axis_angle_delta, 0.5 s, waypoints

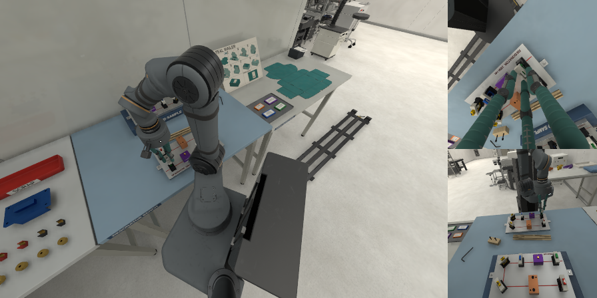R 335 -135 101, 1 0 -100, 49 87 1, 25. Base. Camera -33 101 667, 22 -54 -81, -92 -38 0

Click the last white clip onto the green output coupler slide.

position: -0.1 0.0 -0.5; rotation: -0.16 0.46 -0.87 1.2; gripper: 1.7
